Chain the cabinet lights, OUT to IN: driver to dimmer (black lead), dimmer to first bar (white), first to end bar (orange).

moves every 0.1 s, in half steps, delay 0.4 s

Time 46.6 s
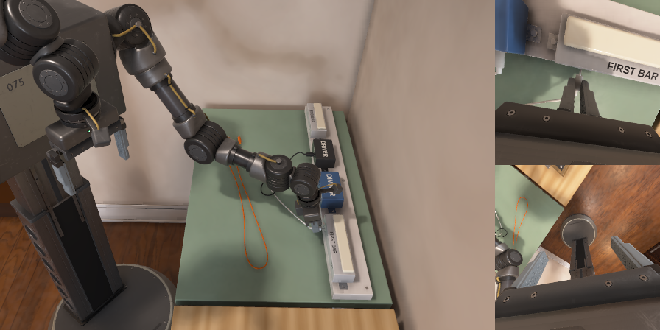C543 R437639392500600500438500422110e380539372 L562762459525597500499500400010e477703491

L531498499
hold
hold
hold
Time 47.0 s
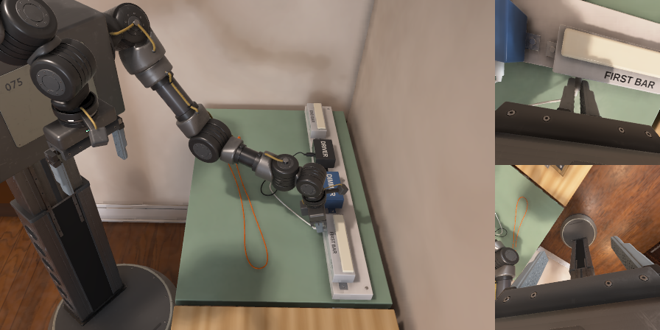C543 R436639392500600500438500422110e380539372 L565762459523597500499500400010e481700489

hold
L509500500
L498500501
L496500500
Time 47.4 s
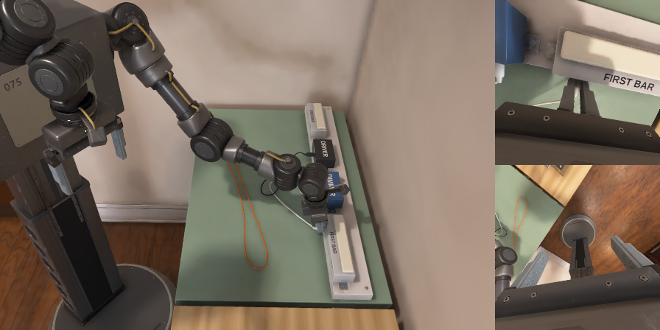C543 R436639392500600500438500422110e380539372 L565762459522597500500500400010e482699488

hold
hold
hold
hold
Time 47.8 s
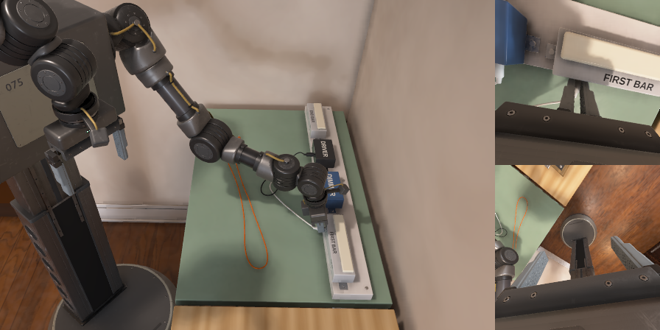C543 R437639392500600500438500422110e380539372 L565762459525597500500500400010e481700489

L500500500500500500500
hold
hold
hold
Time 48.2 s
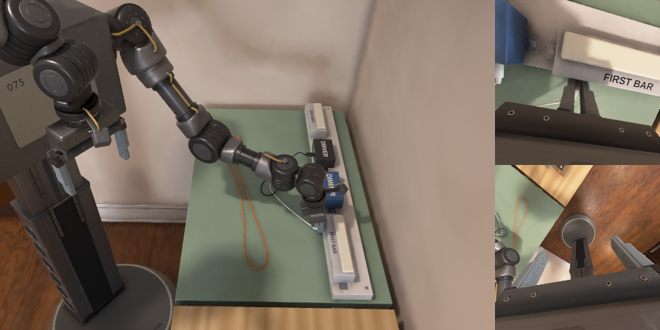C543 R437639392500600500438500422110e380539372 L565762459526597500500500400010e480701489

hold
hold
hold
hold
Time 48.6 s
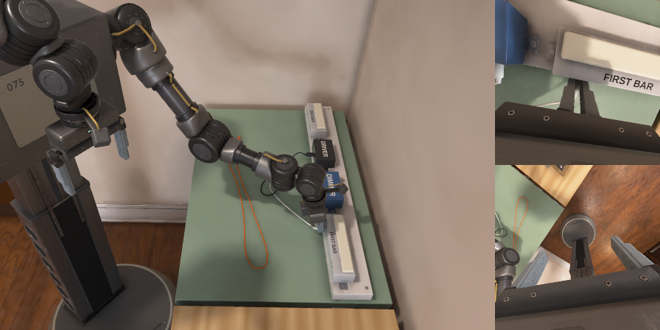C543 R437639392500600500438500422110e380539372 L565762459526597500499500400010e480701489

L500500500500500500520
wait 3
L496492502500498500500
L482466509500492500500
L466446525500484500500
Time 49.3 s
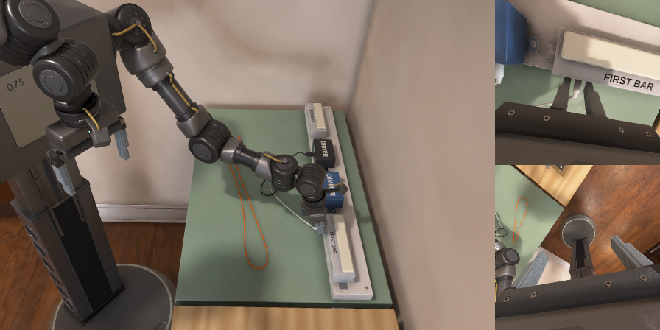C543 R437639392500600500438500422110e380539372 L565762459526597500499500400030e480701490

L452450559500472500500
L443468593501460502500
L440486613501452502500
L441496619500450500500
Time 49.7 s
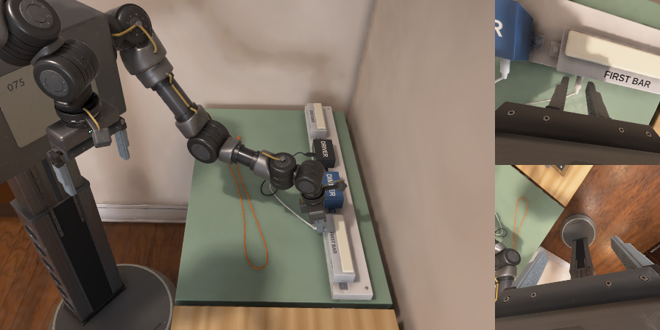C543 R438639392500600500438500422110e380539372 L563758460526597501503500400030e479702490

L442500621500450500500
L442500621501450502500
L441500619501450502500
L439500620503450501500
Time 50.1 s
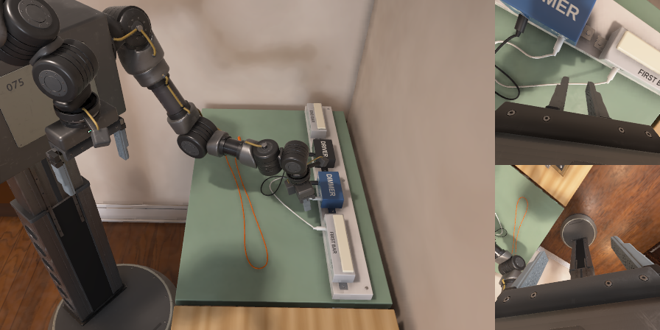C543 R437639392500600500438500422110e380539372 L554752475525597506525500403030e470708502

L439500620502450499500
L441500619502450499500
L440500618500450500500
L440500618501450502500
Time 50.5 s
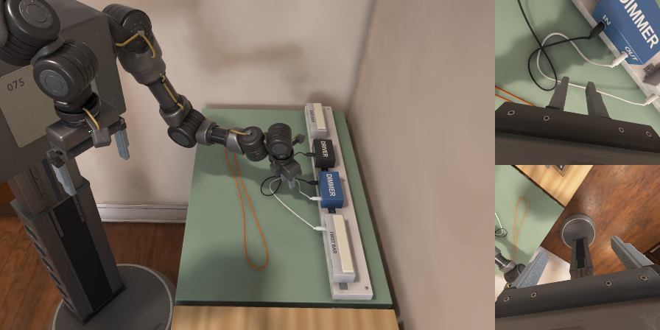C543 R437639392500600500438500422110e380539372 L540752501520597515559500419030e460712518

L440500618501450502500
L442500617501450502500
L439500616501450502500
L439502616503452501500
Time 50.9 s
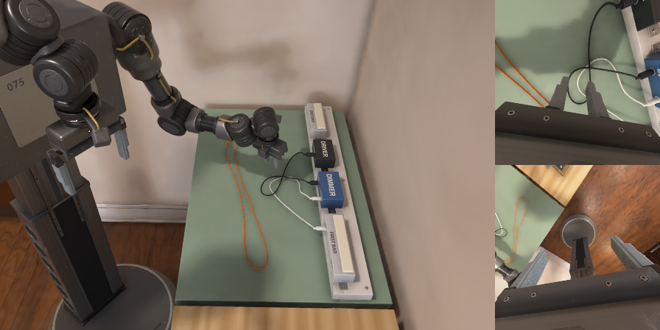C543 R437639392500600500438500422110e380539372 L528752524515597521583499444030e449711532

L439506616503452501500
L443512610502454499500
L448524595500456500500
L456534580501462502500
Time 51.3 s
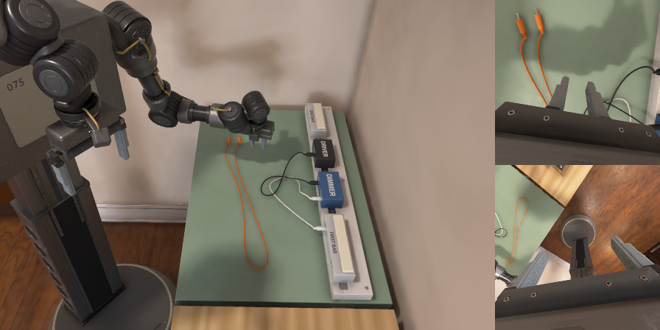C543 R437639392500600500438500422110e380539372 L516752547506597524597500475030e440710540

L468536560501474502500
L477532542502484499500
L488520520502492499500
L495508507
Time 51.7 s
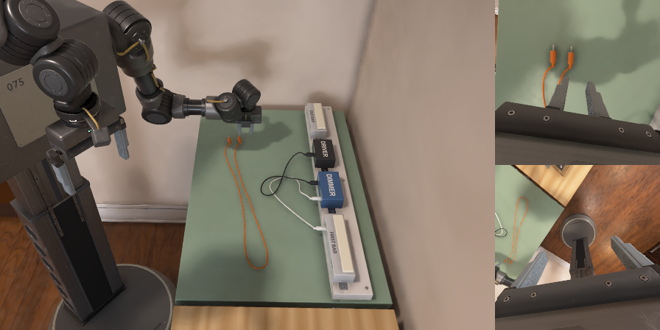C543 R437639392500600500438500422110e380539372 L505755567499597525600500506030e433710543

hold
hold
L499504498
L499526498
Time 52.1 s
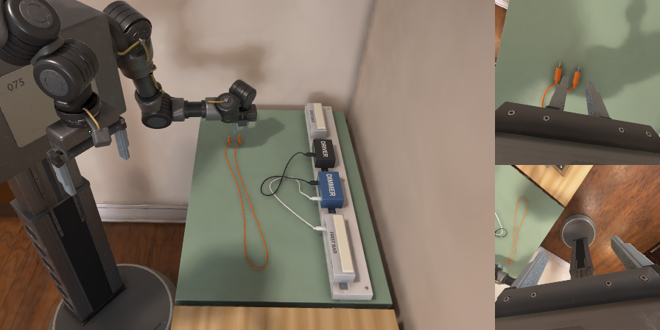C543 R437639392500600500438500422110e380539372 L500761575496597525599500516030e432711540

L499550498500502500500
L501558497
L501548497
L500528500
L498512501
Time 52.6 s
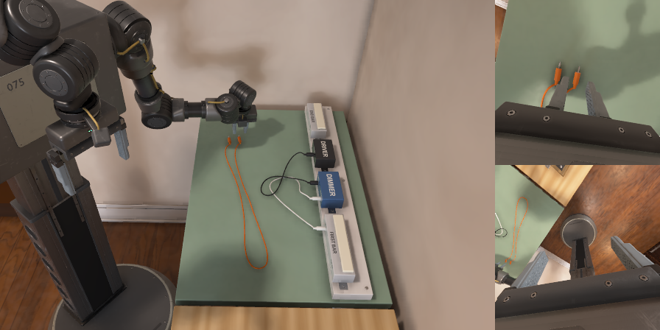C543 R437639392500600500438500422110e380539372 L500762575496597526599500516030e432712538

hold
L500500500
L502500499500500500470
L502500499
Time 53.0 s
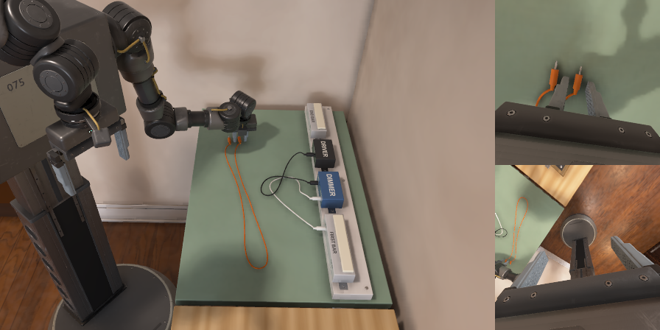C543 R437639392500600500438500422110e380539372 L500772574496597526599500515030e435714530

hold
hold
hold
hold
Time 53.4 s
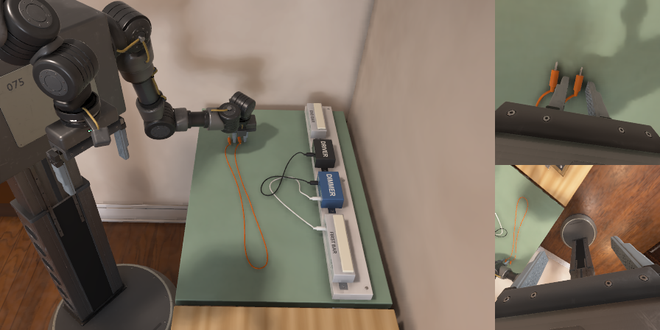C543 R437639392500600500438500422110e380539372 L500772574496597526599500515030e435714530

hold
hold
L502466495500504500500
L504430486501510497500
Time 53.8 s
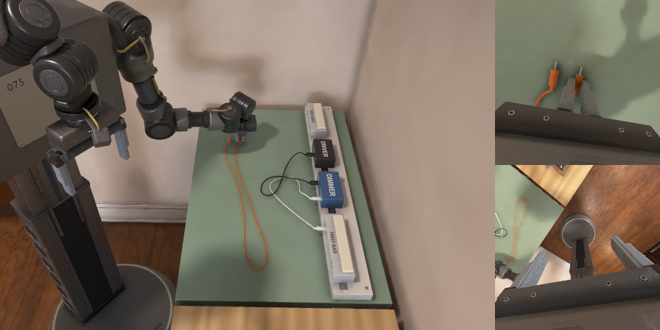C543 R437639392500600500438500422110e380539372 L500772574496597526599500515010e435714530

L509406466500520496500
L515406438500530496500
L525434406497536495500
L533468383497538495500
L539490368497540495500
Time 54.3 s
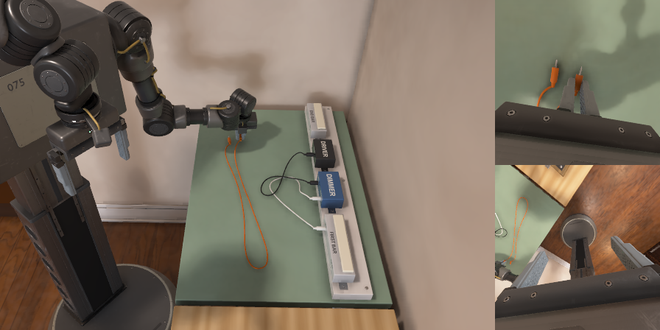C543 R438639392500600500438500422110e380539372 L501766573497596526599499512010e433713535

L540498366499540494500
L538502367496540493500
L536502368495540491500
L537502365494540492500
